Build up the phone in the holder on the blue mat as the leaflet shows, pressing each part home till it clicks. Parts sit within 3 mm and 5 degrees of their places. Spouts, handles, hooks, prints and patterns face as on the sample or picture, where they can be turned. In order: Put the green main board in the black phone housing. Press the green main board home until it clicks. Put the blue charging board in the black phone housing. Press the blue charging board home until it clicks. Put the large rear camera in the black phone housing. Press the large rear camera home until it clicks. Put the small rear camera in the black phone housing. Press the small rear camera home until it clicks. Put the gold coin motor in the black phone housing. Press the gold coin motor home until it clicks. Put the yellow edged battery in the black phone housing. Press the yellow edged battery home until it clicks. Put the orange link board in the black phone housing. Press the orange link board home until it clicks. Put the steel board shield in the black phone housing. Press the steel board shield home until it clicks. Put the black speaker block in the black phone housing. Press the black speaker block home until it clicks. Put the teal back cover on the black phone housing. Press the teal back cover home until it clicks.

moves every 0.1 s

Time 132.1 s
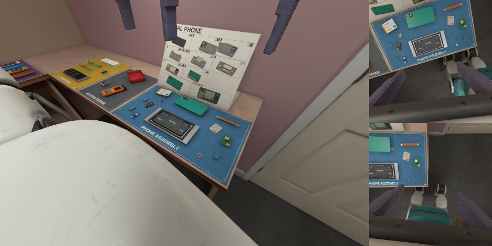C547 R543517288500600500573500432128e554469216 L479516324500600500573500432128e414479300 E543547

hold
R500498500 L500498500
R500492500e500492500 L500492500e500492500
R500484500e500483500 L500483500e500483500
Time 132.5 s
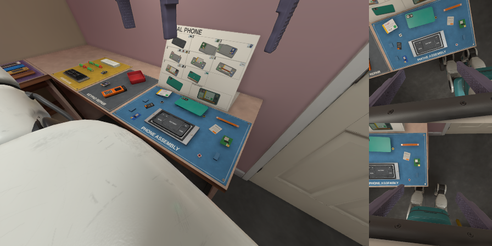C547 R543517288500600500573500432128e554471216 L479516324500600500573500432128e414480300 E543547

R500477500e500479501 L500477500e501478500
R500474500e499480501 L500475500e502478499
R500478500e499480501 L500478500e501479499
R500480500e500480500 L500480500e500480500
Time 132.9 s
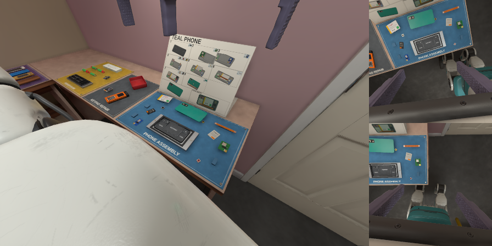C547 R543516288500600500573500432128e554471217 L479514324500600500573500432128e415479300 E543547

R500480500e500480500 L500480500e500480500
R500481500e500480500 L500481500e500480500
R500481500e500480500 L500480500e500480500
R500482500e501480499 L500482500e499481501
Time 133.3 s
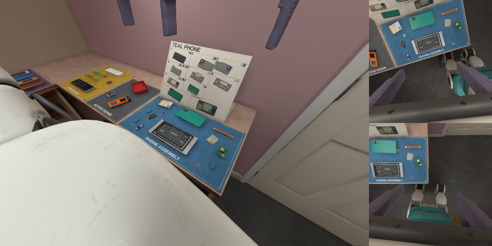C547 R543516288500600500573500432128e554471217 L479514324500600500573500432128e415479300 E543547

R500488500e502481498 L500489500e497484502
hold
hold
hold
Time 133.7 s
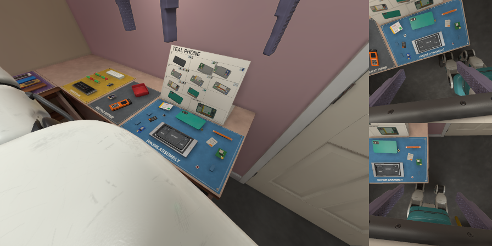C547 R543518288500600500573500432128e554469216 L479516325500600500573500432128e414479300 E543547

hold
hold
B500500501
B500500504
B500500509
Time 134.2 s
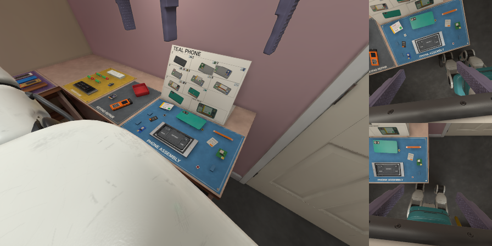C547 R543517288500600500573500432128e554469216 L479516324500600500573500432128e414479301 E543547

B499500515
B499500521
B499500527
B499500532
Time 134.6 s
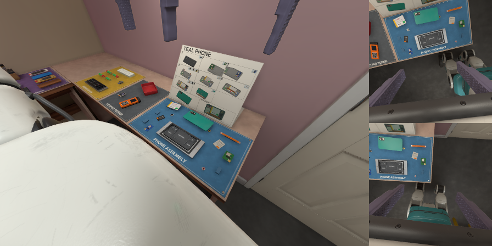C547 R543517288500600500573500432128e554469216 L479516324500600500573500432128e415479301 E543547

B498500536
R499500500 L499500500 B498500541
R499500500 B498500547
B498500551
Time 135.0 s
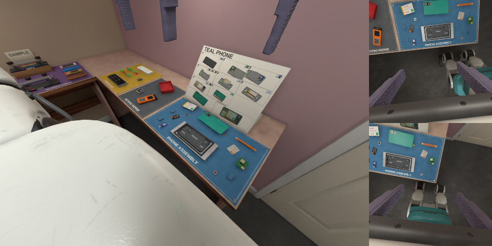C547 R543517288500600500573500432128e554470215 L478516325500600500573500432128e416479302 E543547

B498500555
B498500560
B498500564
L499499500 B497500567
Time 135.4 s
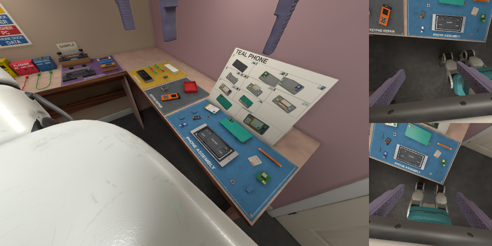C547 R543517288500600500573500432128e554470215 L478516325500600500573500432128e416479302 E543547

B497499570
B497499573
R500500500 B497500576
B497500578
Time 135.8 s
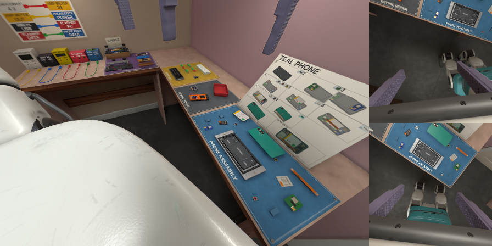C547 R543517288500600500573500432128e554470215 L478516325500600500573500432128e416479303 E543547

R499500501 B497500580
B497500582
L500500499 B497500583
B496500584
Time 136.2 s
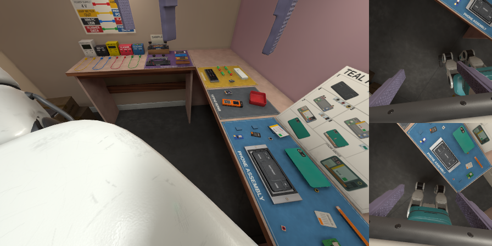C547 R543517288500600500573500432128e554470215 L478516324500600500573500432128e417479303 E543547

B496500584
B497499584
B497499584
B497500583
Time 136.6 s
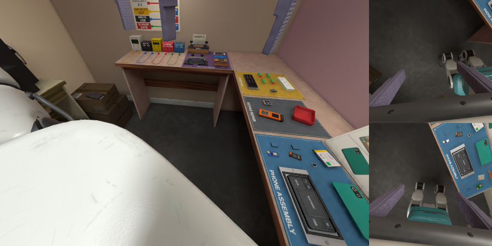C547 R543517288500600500573500432128e554470215 L478516324500600500573500432128e416479303 E543547

B497500582
B497500581
B496500580
B497500577
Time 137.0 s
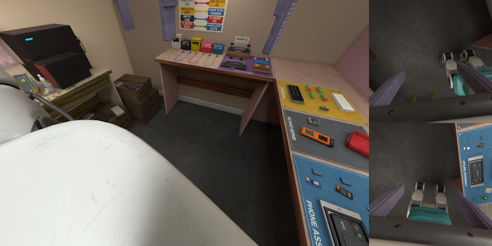C547 R543517288500600500573500432128e554470215 L478516324500600500573500432128e416479303 E543547

B497500575
B497500572
B497499569
B497499565
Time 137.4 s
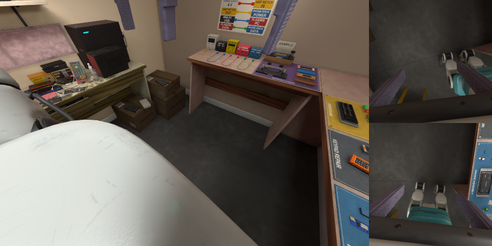C547 R543517288500600500573500432128e554470215 L478516324500600500573500432128e416479302 E543547

B498500561
B498500558
B498500554
B498500549
